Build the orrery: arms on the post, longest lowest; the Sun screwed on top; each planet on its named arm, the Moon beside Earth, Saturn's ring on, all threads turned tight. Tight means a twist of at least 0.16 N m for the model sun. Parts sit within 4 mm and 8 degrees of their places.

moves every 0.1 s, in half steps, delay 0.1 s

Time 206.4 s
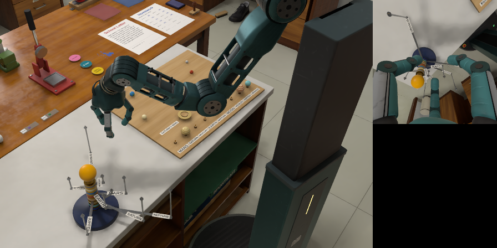C543 R445722484500600500584500446056t500464652i531518653m469518652e517696484

R574510584500518500500
R575512583500518500500
R577516579502520499500
R579518575502520499500
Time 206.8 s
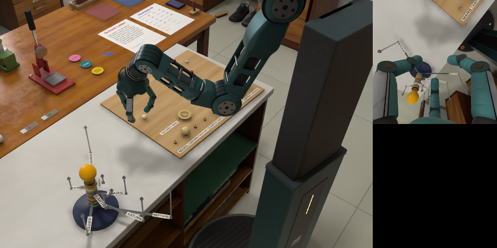C543 R461724502499600499576500435056t500464652i531518653m469518652e531702491

R580520573502522499500
R582524572502524499500
R582528569502524499500
R581530568502526499500
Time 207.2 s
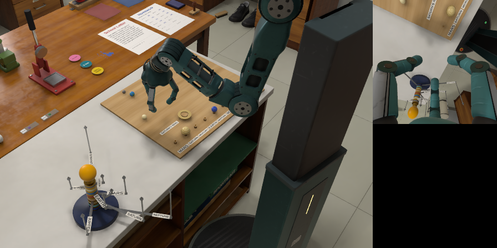C543 R479728518500600500564500424056t500464652i531518653m469518652e545706494

R581534568502528499500
R581536568502528499500
R577540569500528500500
R572542573500530500500
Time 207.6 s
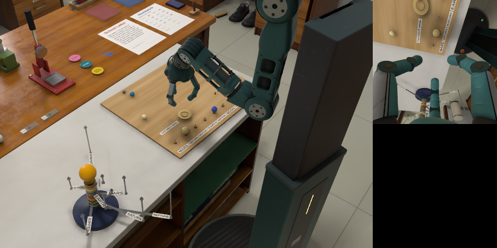C543 R497736533500600500548500412056t500464652i531518653m469518652e558706491

R569544575502530499500
R567544577502530499500
R563544580502528499500
R560544583502528499500
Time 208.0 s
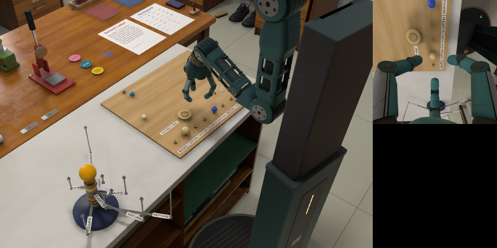C543 R512745549500600499527499404056t500464652i531518653m469518652e561706487

R561542585503526497500
R561542585503524500500
R562540586503524500500
R564538585502522499500
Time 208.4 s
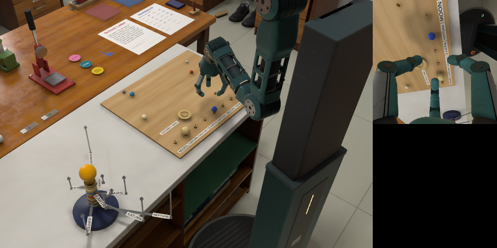C543 R525754567499600499508499400056t500464652i531518653m469518652e557706491

R565536583502520499500
R568534584502520499500
R570534580502518499500
R569532575502516499500
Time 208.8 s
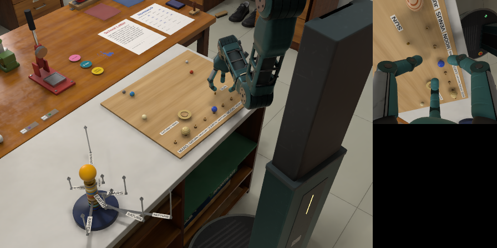C543 R540762584499600499491499400056t500464652i531518653m469518652e554706503

R564528566502514499500
R556524557503512497500
R546522545503510497500
R538518536502508499500
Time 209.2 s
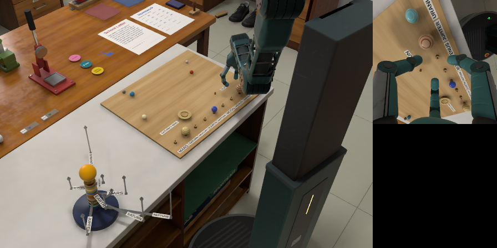C543 R554769599499600500480499402056t500464652i531518653m469518652e555703516

R529514525500506500500
R519510516
R508506506502502499500
hold
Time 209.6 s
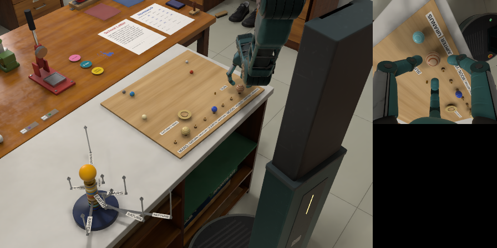C543 R561772604500600499476499403056t500464652i531518653m469518652e557700523

R499500498
hold
R500502500t500502500i498499500m502499500
R497514503i496498499m503498500
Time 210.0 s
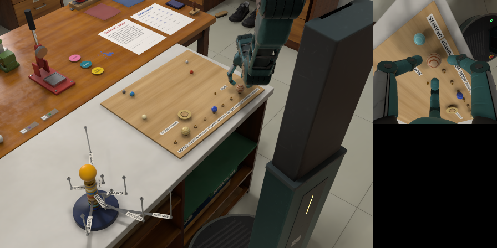C543 R561773605500600500475500403056t500464652i531518653m469518652e557700523

R494528502t500508498i489494497m510494497
R496536501500498500500t500501500i498499500m502499500
R498536501i502501501m498501501
R498526501
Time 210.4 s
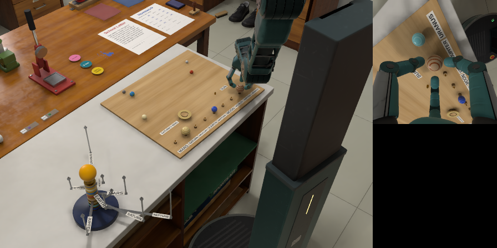C543 R560778605500600500476500403042t500469651i525514651m475515651e556700525

R500518500
hold
hold
R500500500
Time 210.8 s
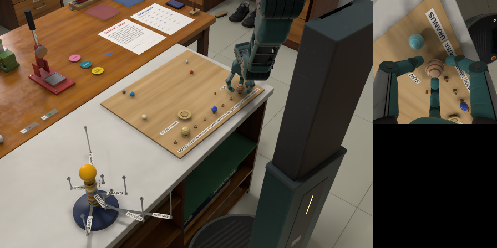C543 R560782605500600500476500403050t500467652i529517653m471517653e556699527

hold
Rt500502500i497499500m503498500
Rt500508500i493496500m507496500
Rt500506501i496498500m505497500
Rt500503499i494497498m505497498
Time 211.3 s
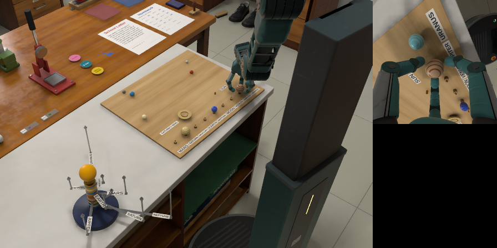C543 R560782605500600500476500403041t500471652i525514653m475515653e556699527

Rt500501500i498499500m502499500
Rt500505500i496498500m504498500
Rt500504501
Rt500500499i499500500m501500500
Rt500503498i495497498m505497498
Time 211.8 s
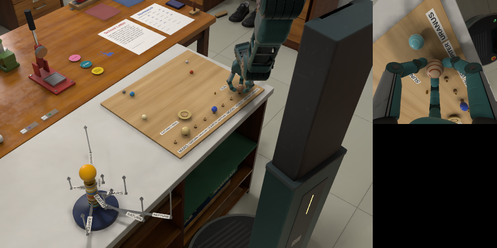C543 R560782605500600500476500403034t500475653i522513653m478513653e556699527

Rt500506497i491495496m509495496
Rt500507498i491495496m510495496
hold
hold
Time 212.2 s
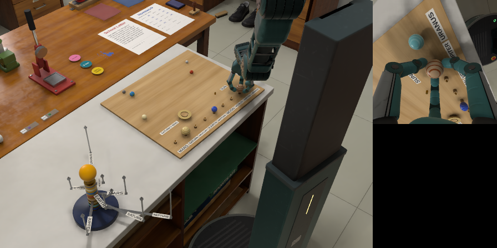C543 R560782605500600500476500403033t500475652i521512652m479512652e556699527

R497480500
R494458500
R484434500498498501500
R474418501498494501500
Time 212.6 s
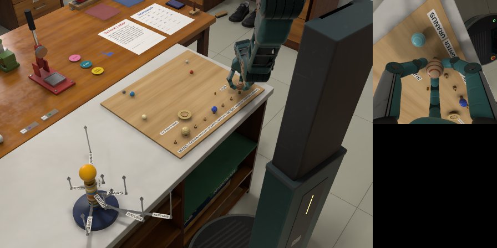C543 R560778605500600500476500403032t500475652i521512652m479512652e556700525

R460410500500490500500
R448412500500490500500
R439414502500488500500
R433418502498486501500
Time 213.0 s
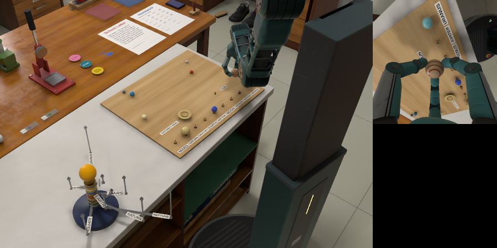C543 R552759605500600501482501402032t500475652i521512652m479512652e554701522

R428424501498486501500
R424428504500486500500
R419432503499484498500
R416434503497484500500
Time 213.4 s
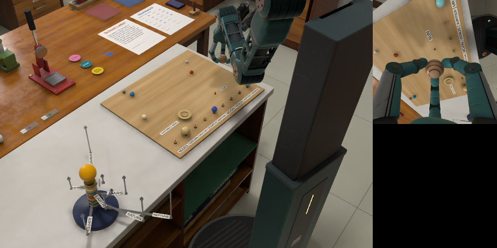C543 R536743605500600501492501400032t500475652i521512652m479512652e549699524

R415438501498484501500
R413442503498484501500
R412444501500484500500
R409446501500484500500
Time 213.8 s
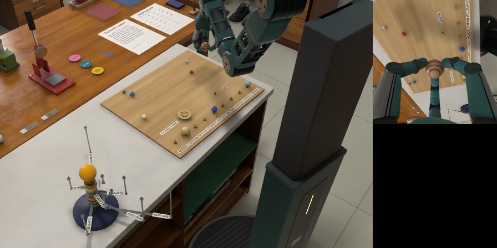C543 R518729606500600500505500400032t500475652i521512652m479512652e541695531

R408450499498484501500
R407452498500484503500
R405454496501484502500
R405456496500484500500
